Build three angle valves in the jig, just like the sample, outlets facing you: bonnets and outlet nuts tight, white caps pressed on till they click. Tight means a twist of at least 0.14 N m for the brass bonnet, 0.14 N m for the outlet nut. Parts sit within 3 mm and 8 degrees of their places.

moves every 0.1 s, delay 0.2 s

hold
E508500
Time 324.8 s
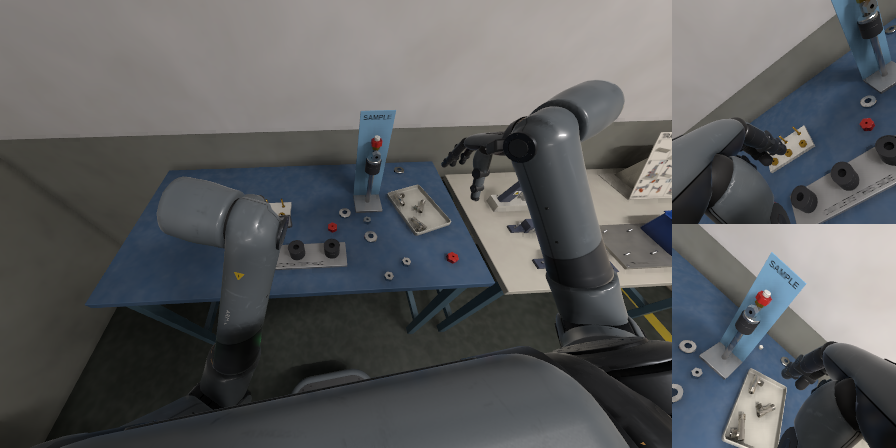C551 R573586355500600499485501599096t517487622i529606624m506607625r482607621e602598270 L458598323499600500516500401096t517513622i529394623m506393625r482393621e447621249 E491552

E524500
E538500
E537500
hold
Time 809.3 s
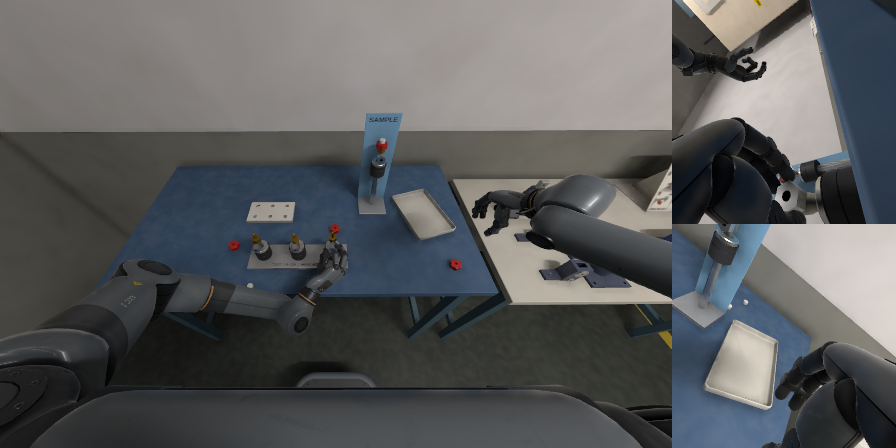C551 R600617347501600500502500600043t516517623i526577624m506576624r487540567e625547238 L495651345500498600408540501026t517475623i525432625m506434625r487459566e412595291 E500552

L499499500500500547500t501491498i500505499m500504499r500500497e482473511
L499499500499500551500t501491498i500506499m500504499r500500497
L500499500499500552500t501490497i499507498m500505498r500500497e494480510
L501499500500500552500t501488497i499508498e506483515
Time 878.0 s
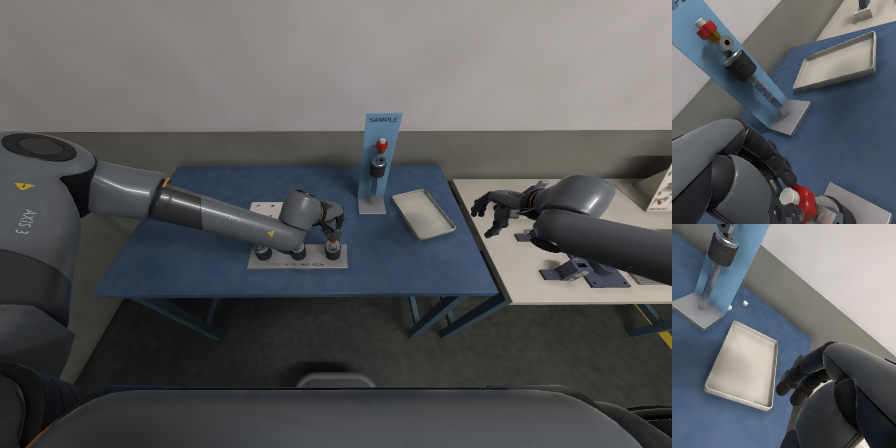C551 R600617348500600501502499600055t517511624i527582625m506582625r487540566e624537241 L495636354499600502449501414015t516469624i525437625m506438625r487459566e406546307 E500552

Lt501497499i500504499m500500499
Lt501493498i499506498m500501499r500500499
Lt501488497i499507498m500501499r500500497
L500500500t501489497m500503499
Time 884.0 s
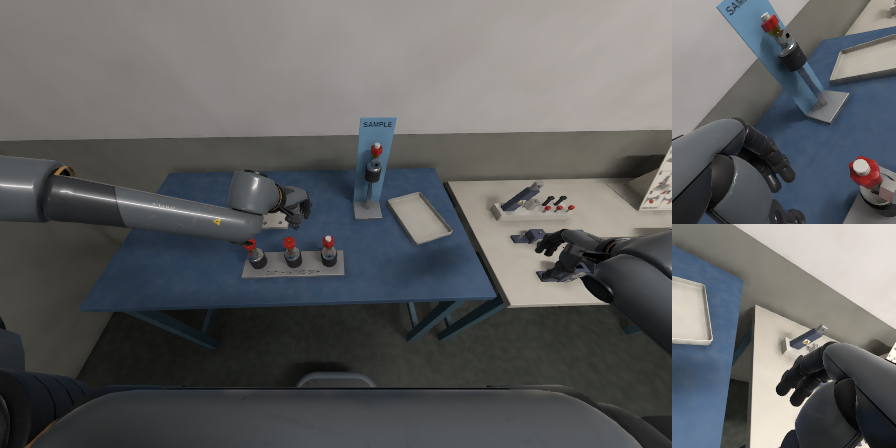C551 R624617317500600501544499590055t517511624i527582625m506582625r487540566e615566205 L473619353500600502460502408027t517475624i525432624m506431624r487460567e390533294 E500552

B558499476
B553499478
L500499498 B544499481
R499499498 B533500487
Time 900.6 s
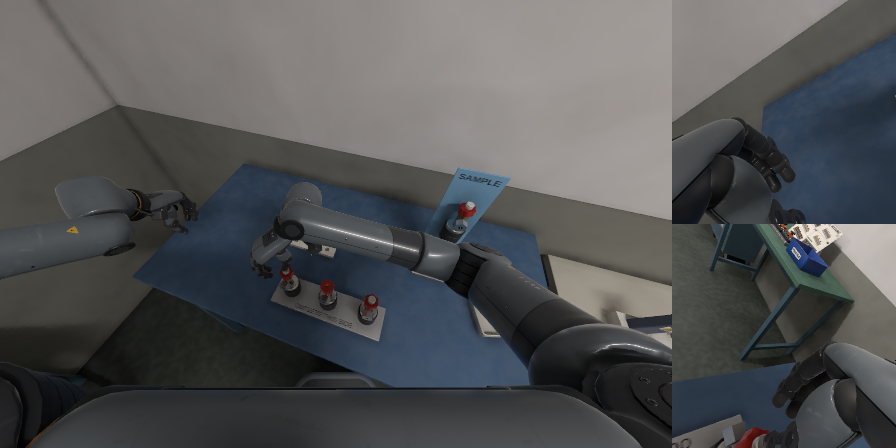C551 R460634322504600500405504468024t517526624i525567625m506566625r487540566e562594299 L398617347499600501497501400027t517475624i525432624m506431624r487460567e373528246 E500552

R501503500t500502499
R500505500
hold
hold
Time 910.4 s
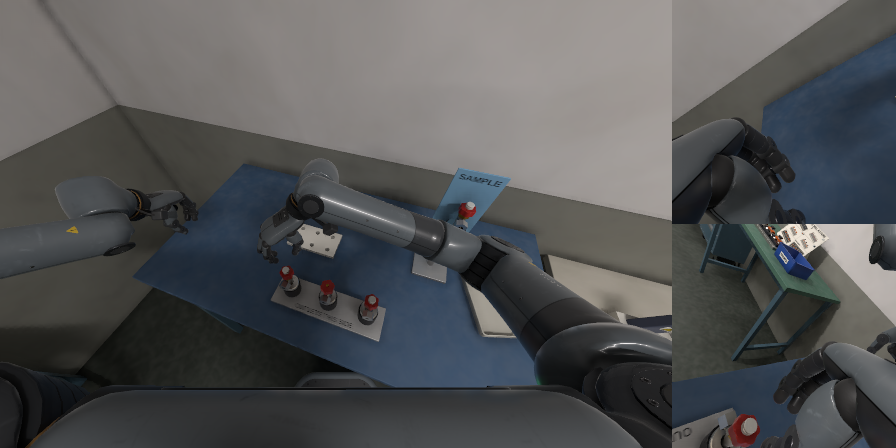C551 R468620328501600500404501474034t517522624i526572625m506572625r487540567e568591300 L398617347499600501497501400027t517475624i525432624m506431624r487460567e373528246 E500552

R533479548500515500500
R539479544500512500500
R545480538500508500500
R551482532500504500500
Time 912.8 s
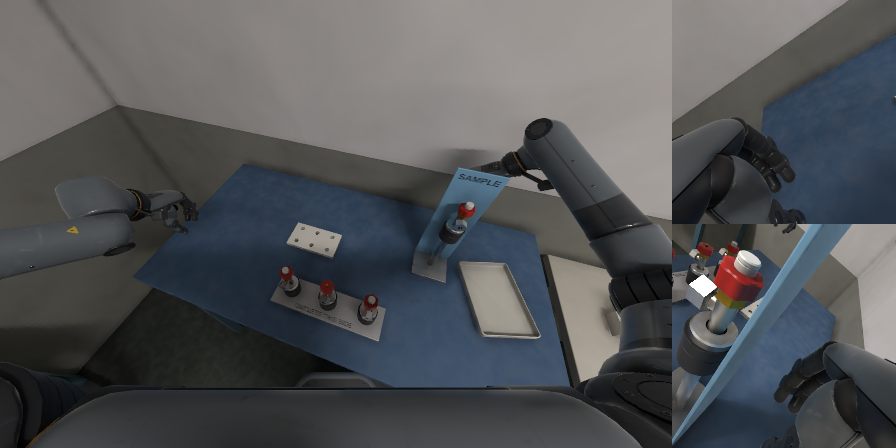C551 R596623367500600499405500532035t517522624i526573625m506573625r487540567e610576277 L397617347499600501497501400027t517475624i525432624m506431624r487460567e372528246 E500552

R503555498
R500547499
R499536500501500499500
R500525500
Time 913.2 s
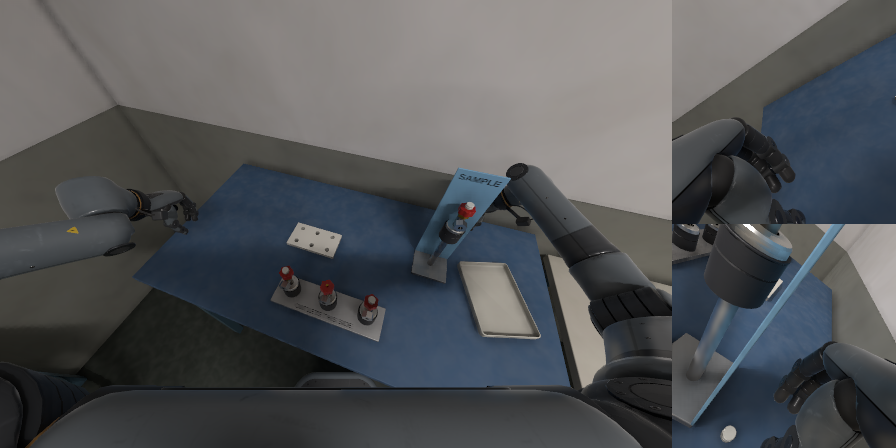C551 R599648365499600498409500542035t517522624i526573625m506573625r487540567e608585272 L397617347499600501497501400027t517475624i525432624m506431624r487460567e372528246 E500552

R500512500
R500503500
hold
hold
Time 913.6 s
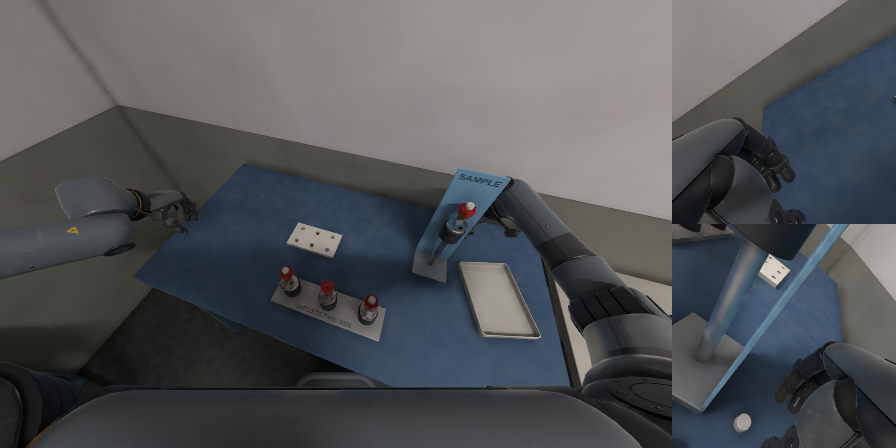C551 R600657365500600499409500542035t517522624i526573625m506573625r487540567e605589274 L397617347499600501497501400027t517475624i525432624m506431624r487460567e372528246 E500552

hold
hold
hold
R500499500
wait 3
R497506495
R495514490
R494521488
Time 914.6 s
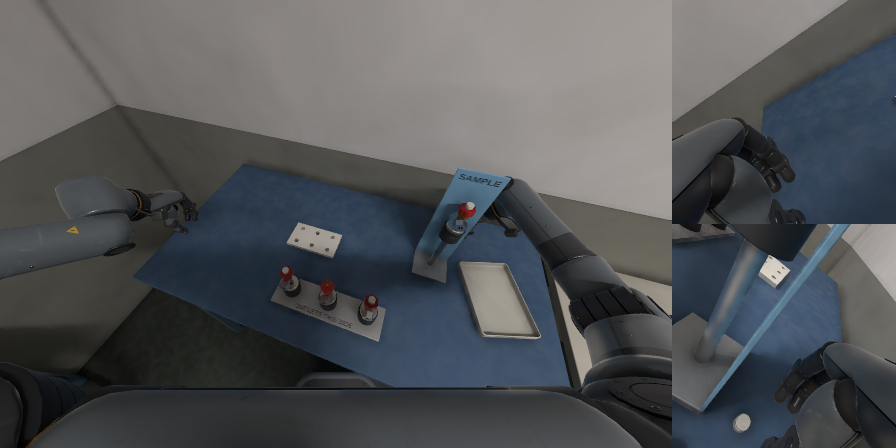C551 R599657365500600499409500542035t517522624i526573625m506573625r487540567e605589274 L397617347499600501497501400027t517475624i525432624m506431624r487460567e372528246 E500552

R495524490
R496522493
R498516497
R499509499
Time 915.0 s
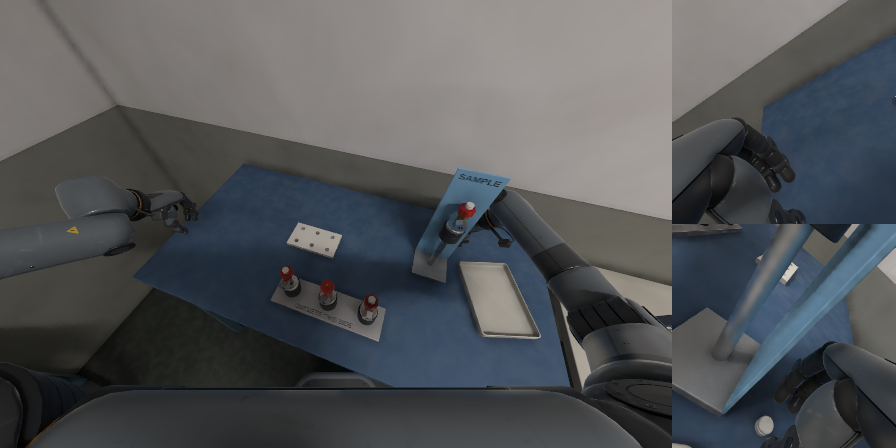C551 R597665361500600499409501542035t517522624i526573625m506573625r487540567e604592271 L397617347499600501497501400027t517475624i525432624m506431624r487460567e372528246 E500552

hold
hold
hold
R501502500t500505500i500497500m500497500e502497500
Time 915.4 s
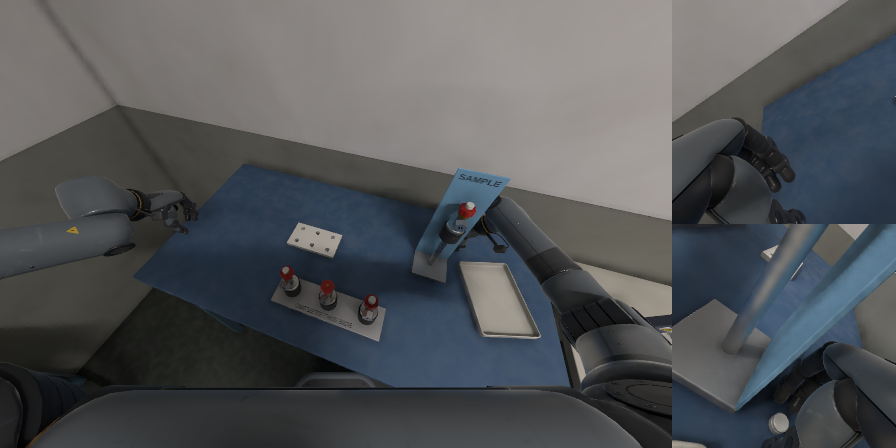C551 R597669360501600499409501542035t516521624i526573625m506573625r487540567e603594272 L398617347499600501497501400027t517475624i525432624m506431624r487460567e373528247 E500552

R501501500t500507500i500495500m500495500
R500501500m500495500
Rt500507500i500495500m500495500
Rt500506500i500495500m500495500
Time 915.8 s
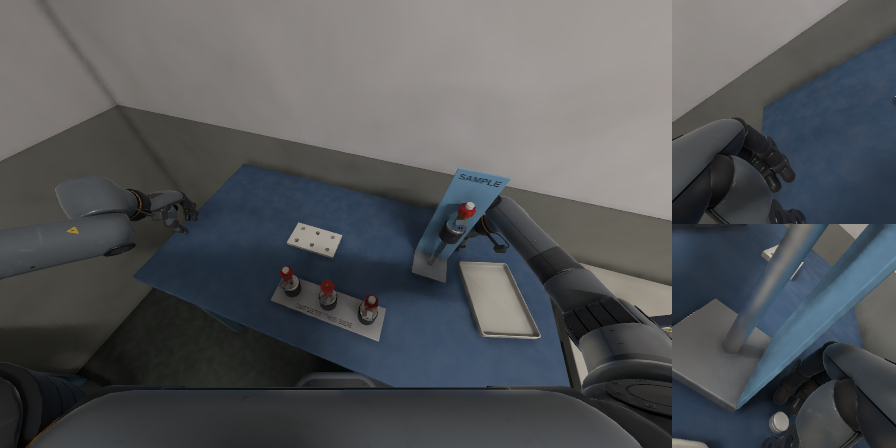C551 R597669360501600499409501542031t517523624i526570625m506570625r487540567e604593271 L398617347499600501497501400027t517475624i525432624m506431624r487460567e373528246 E500552

Rt500506499i500495500m500495500
Rt500507499i500495500m500495500
Rt501506499i500495500m500495500
Ri500495500m500495500
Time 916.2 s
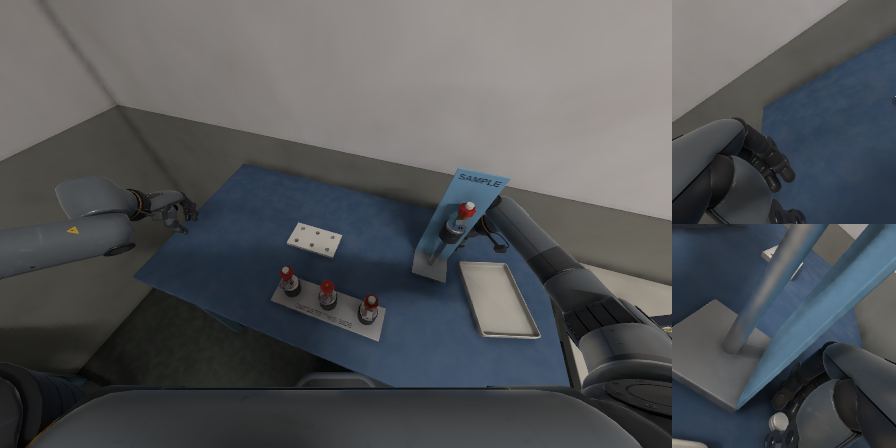C551 R597669360501600499409501542019t516529624i525564625m506564625r487540567e604593271 L398617347499600501497501400027t517475624i525432624m506431624r487460567e373528246 E500552

Rt501500500i499495500m500495500
R500499500t501504499i500499499m500499499
R500492500t501508498i500498499m500498498r500500497
R501483501t501512497m500498498
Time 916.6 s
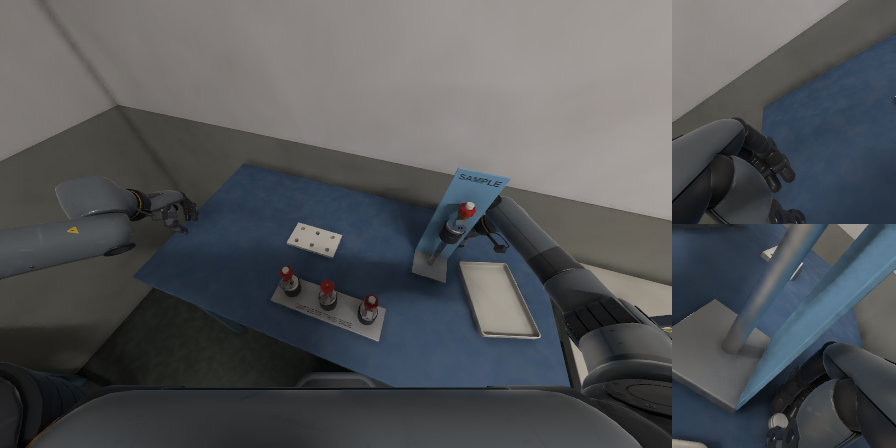C551 R597669360500600499409501542012t516531624i525560625m506559625r487540567e603593271 L398617347499600501497501400027t517475624i525432624m506431624r487460567e372528246 E500552

R502471503500499500500t500510497i500496498r500500497
R502461507500498500500i500495498m500495498r500500497
R502450512500497500500r500500497
R503444515500496500500t501508498r500500497
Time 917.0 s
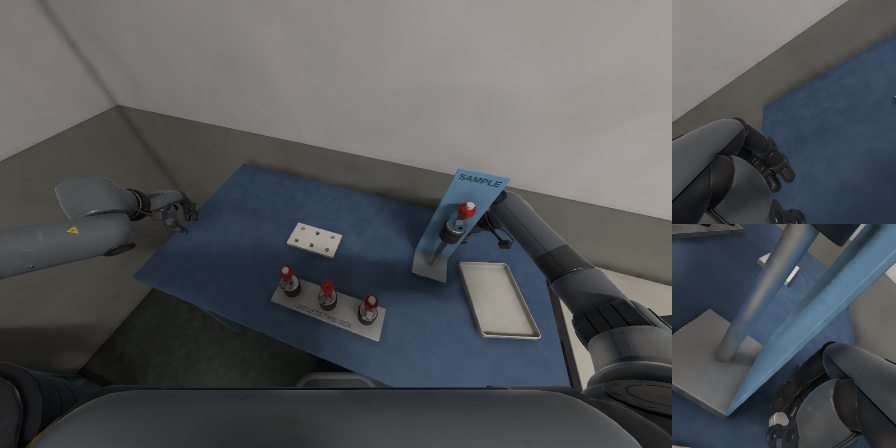C551 R597662360500600499409501541010t517534623i525561625m506560625r487540564e606591270 L397617347499600501497501400027t517475624i525432624m506431624r487460567e372528246 E500552

R504441517500496500500
R504440517499496500500r500500497
R503440517499495501500
R500440516500494501500
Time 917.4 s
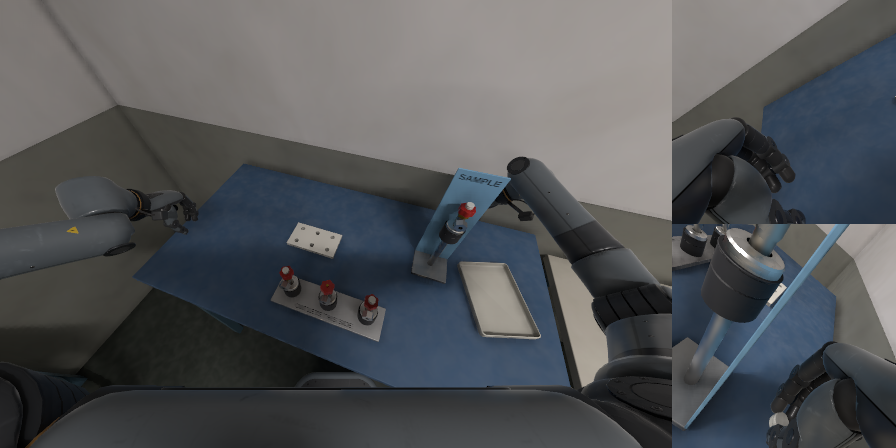C551 R598638367501600500407501537010t516533623i525560624m506560624r487540561e609583274 L397617347499600501497501400027t517475624i525432624m506431624r487460567e372528246 E500552

R491442514500493500500r500501498e496474522
R481444512500492500500
R468451507500490500500
R455460502500488500500r500502499
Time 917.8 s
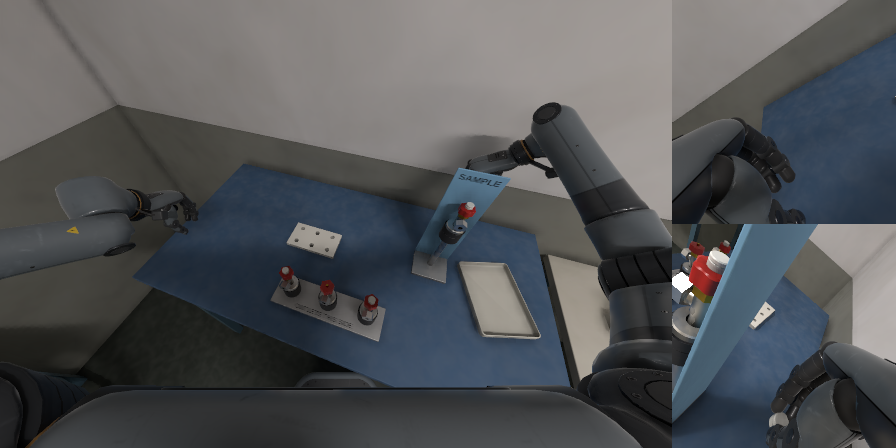C551 R597611373500600500404500528010t517533623i525560624m506559624r487540558e608572284 L397617347499600501497501400027t517475624i525432624m506431624r487460567e372528246 E500552

R447470498499487500500
R442480495499487500500
R440489492500487500500
R439495489500487500500
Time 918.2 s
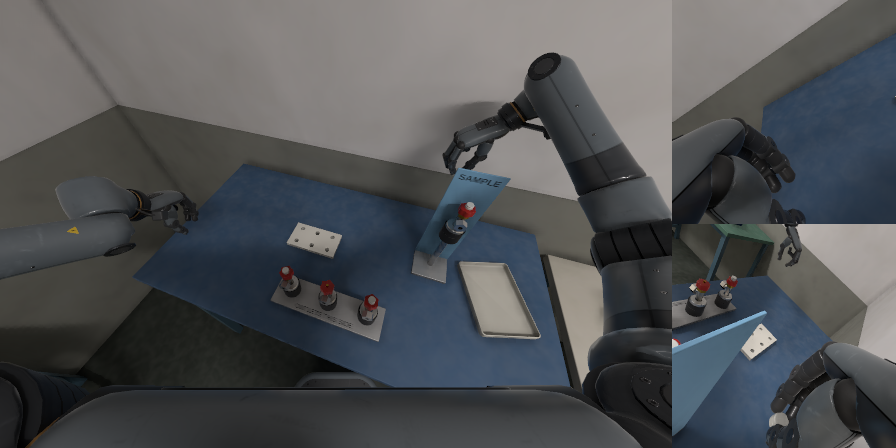C551 R579593375500600499401500511010t517533623i525560624m506559624r486542556e604567291 L397618347499600501497501400027t517475624i525432624m506431624r487460567e372528246 E500552

R439499487500488501500e487505510
R439502486500489501500
R440505484500489501500
R441506482500489500500 L500500500
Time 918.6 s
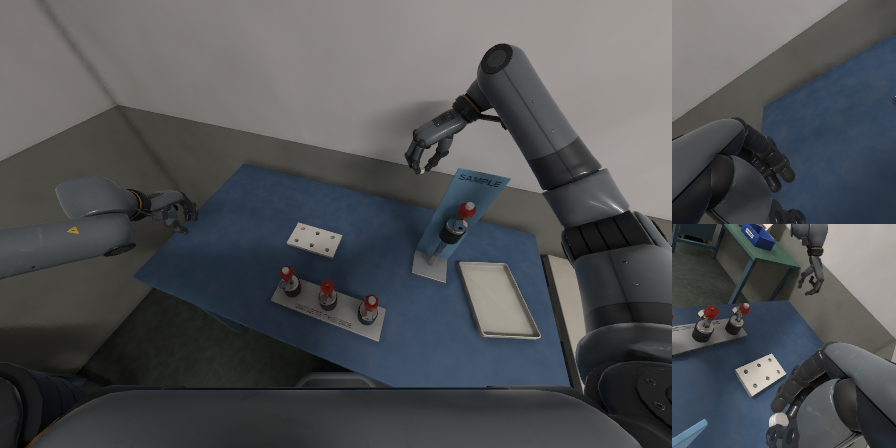C551 R552590371501600499400501492010t517533623i525560624m506559624r486543556e598569296 L397618347499600501497501400027t517475624i525432624m506431624r487460567e372528246 E500552

R442508479500490500500
R444511475500490501500
R448514469499491501500
R452517465499493500500
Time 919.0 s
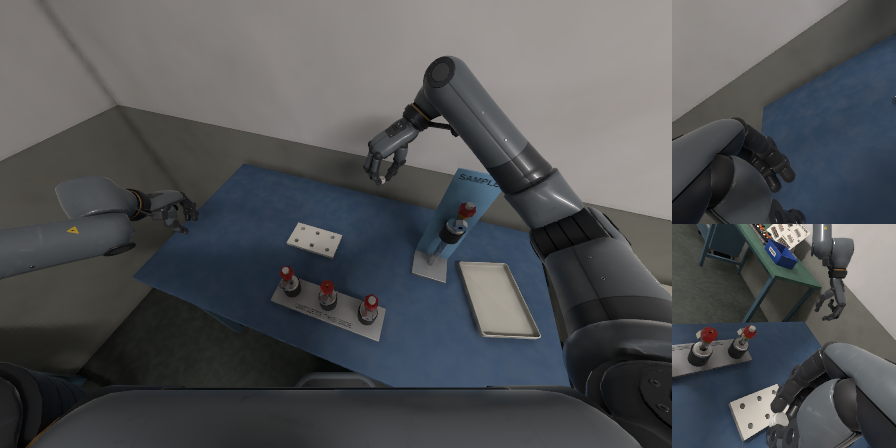C551 R526593364502600500403501475010t517533623i525560624m506559624r486543556e589573300 L398617347499600501497501400027t517475624i525432624m506431624r487460567e372528246 E500552

R460521459500495500500
R468524455500497501500
R477528451
R484530448500501500500
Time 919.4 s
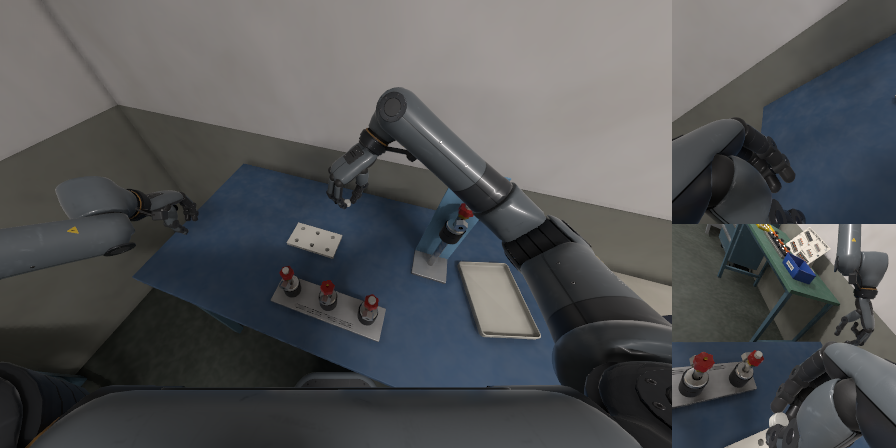C551 R505601349502600499407502465010t517533623i525560624m506559624r486543556e584580300 L398618347499600501497501400027t517475624i525432624m506431624r487460567e373528246 E500552

R489531448500502500500
R490532450500502501500
R491531457499502501500
R494528466499502500500
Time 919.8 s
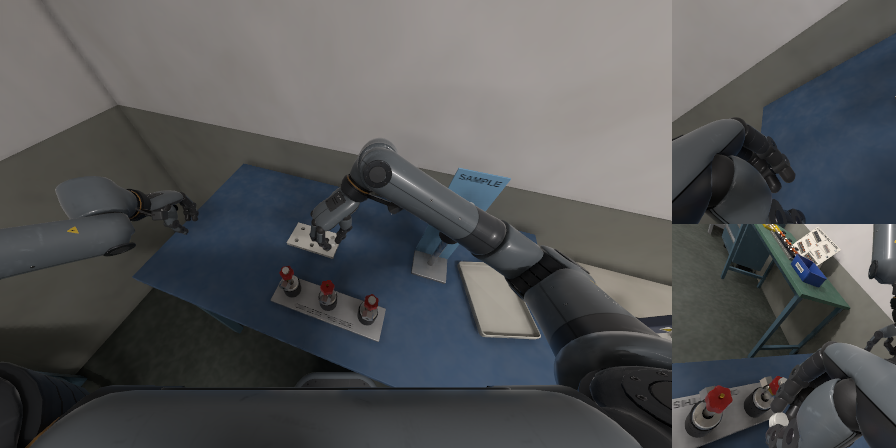C551 R496615327503600499406502465010t517533623i525560624m506559624r486543556e587590291 L397617347499600501497501400027t517475624i525432624m506431624r487460567e372528246 E500552

R497526482
R499522494
R500513500
hold
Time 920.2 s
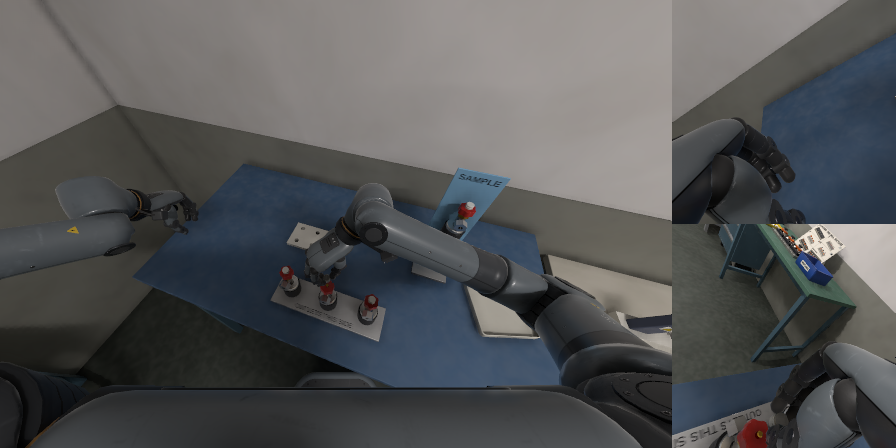C551 R493628313503600499405502467010t517533623i525560624m506559624r486543556e591597283 L398617347499600501497501400027t517475624i525432624m506431624r487460567e372528246 E500552

hold
hold
R501504500
R501508501501500501500
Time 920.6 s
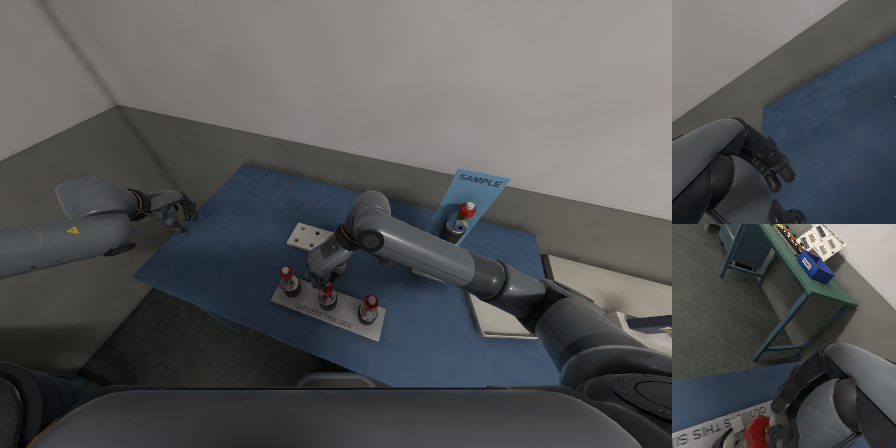C551 R493631312503600499406502467010t517533623i525560624m506559624r486543556e590598281 L397617347499600501497501400027t517475624i525432624m506431624r487460567e372528246 E500552

R501508501
R500507500
R500508500
R500508500
